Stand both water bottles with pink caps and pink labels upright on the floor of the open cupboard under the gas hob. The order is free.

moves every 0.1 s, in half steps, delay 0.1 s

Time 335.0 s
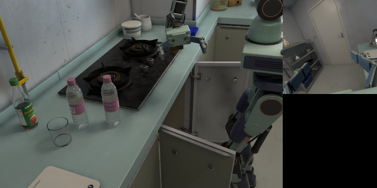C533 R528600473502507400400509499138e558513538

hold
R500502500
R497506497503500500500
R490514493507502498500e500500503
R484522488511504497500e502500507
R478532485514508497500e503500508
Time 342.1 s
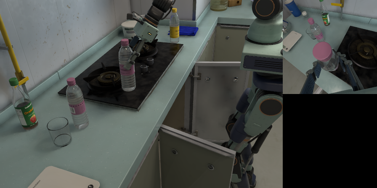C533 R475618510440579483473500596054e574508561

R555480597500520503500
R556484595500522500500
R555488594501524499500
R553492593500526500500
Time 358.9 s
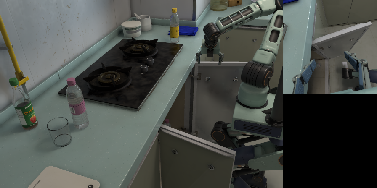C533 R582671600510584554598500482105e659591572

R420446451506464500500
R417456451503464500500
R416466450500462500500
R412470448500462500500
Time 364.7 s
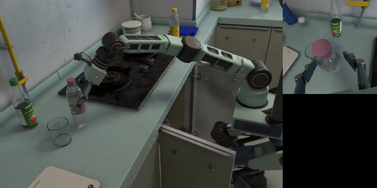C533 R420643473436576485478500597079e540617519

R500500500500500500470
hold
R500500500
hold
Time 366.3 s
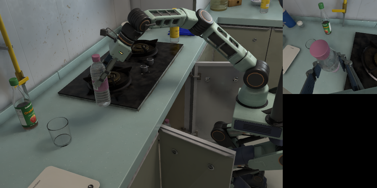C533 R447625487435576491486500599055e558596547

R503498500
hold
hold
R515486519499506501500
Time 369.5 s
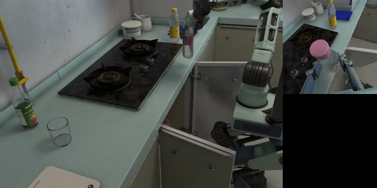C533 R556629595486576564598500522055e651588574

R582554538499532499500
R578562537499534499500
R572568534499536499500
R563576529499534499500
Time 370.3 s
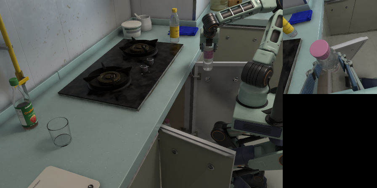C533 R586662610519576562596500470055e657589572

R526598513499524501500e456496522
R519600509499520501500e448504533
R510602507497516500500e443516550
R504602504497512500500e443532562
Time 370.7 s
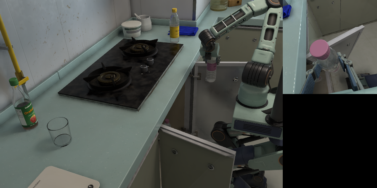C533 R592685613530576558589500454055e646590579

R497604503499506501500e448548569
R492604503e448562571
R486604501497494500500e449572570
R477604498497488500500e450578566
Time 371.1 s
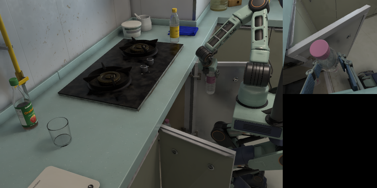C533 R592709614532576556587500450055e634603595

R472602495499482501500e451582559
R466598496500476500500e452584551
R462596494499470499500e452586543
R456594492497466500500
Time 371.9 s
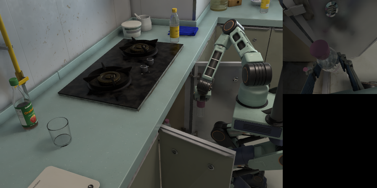C533 R576752613506576565599500490055e614638611

R453564492500462500500
R454560490500464500500e482550505
R454556490497464500500e486544501
R454552493500462500500e483532501
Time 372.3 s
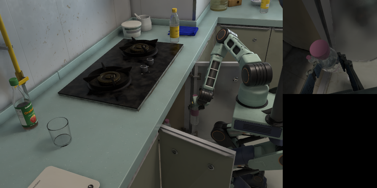C533 R566767611488575565598500518055e609649613

R454550493500464500500e479524499
R453550492500464500500
R452548491500464500500
R452544491500462500500
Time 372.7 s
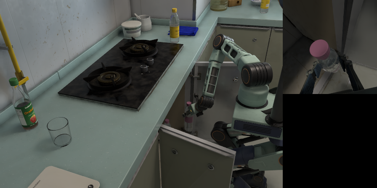C533 R555780610468575558588500548055e604656612

R450544492499462499500
R449544494499464499500
R449546494500464500500
R443548491500464500500
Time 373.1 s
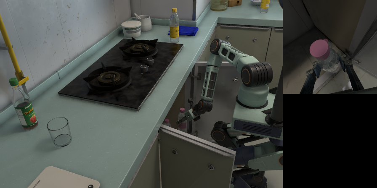C533 R543791608454575546571500571055e600661611

R442550490500464500500
R435554491500464500500e468536487
R430560490500464500500e464544483
R429566489500470500500e465554479
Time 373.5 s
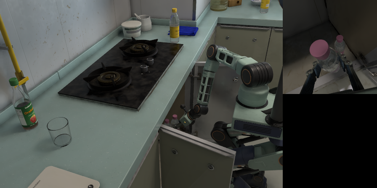C533 R531802607444576534551500586055e594671608

R430570487500474500500e466564474
R436566487500482500500
R446558488500490500500
R457546490500494500500
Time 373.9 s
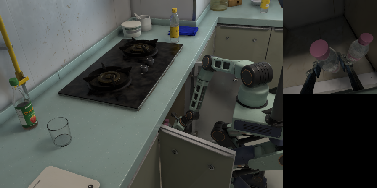C533 R514819604439576522534500594055e587685602

R470534494
R483524498
R494518500
R500512500
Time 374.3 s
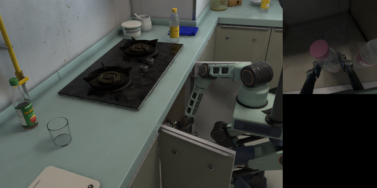C533 R510826603439576522533500594055e585692598

R500510500
hold
hold
hold
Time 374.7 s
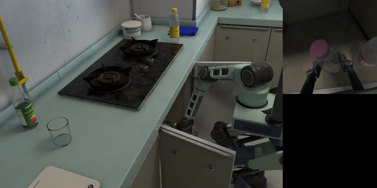C533 R510828603439576522533500594055e586694597

hold
R500500500
R500504500
R500498500
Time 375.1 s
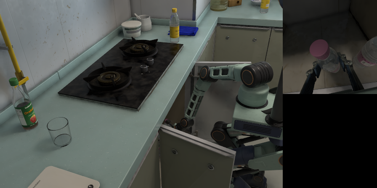C533 R510828603439576522533500594055e586694597

hold
hold
hold
hold
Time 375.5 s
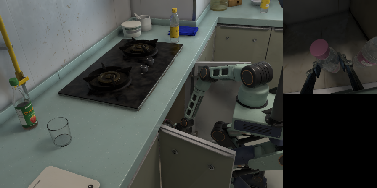C533 R510828603439576522533500594055e586694597

hold
R500500500500500500540
R500500500500500500540
R501500499500500500540
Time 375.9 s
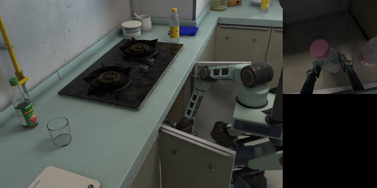C533 R510828603438576522533500594063e586694597

R501500499500500500537
hold
hold
hold
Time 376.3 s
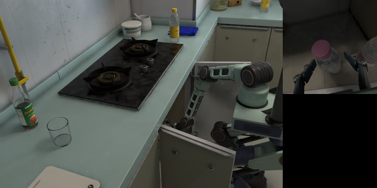C533 R510828603438576522533500594105e586694598

R511492497
R527478492
R540464486499500499500
R552454480500500497500
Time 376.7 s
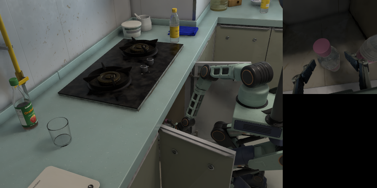C533 R515823601439576521533500594105e588689601

R561450475498500496500
R568448470497500494500e517440526
R567452466498498493500
R565456465497498492500
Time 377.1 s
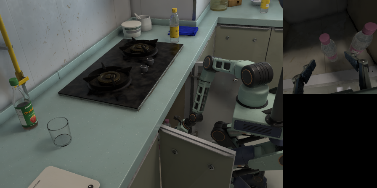C533 R528814596441578521533500594105e592677607

R561464466495500490500
R550474470497500489500
R539480473497498489500
R529486480497498492500e492474500
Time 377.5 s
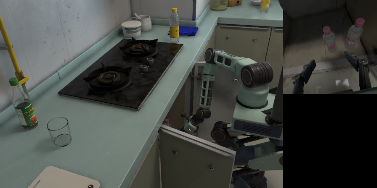C533 R541806588448583518533500595105e593668608

R519492488e493486499
R507498495
hold
hold
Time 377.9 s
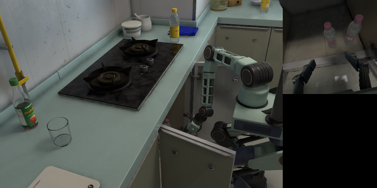C533 R543805586449584517532500595105e592666608

hold
hold
hold
hold
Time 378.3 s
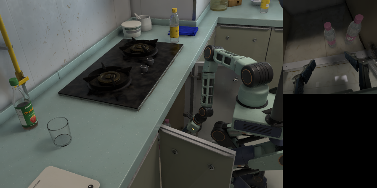C533 R543805586449585517532500595105e592666608

hold
hold
hold
hold
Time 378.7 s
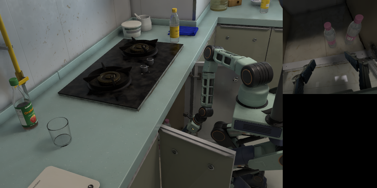C533 R543805586449585517532500595105e592666608

done
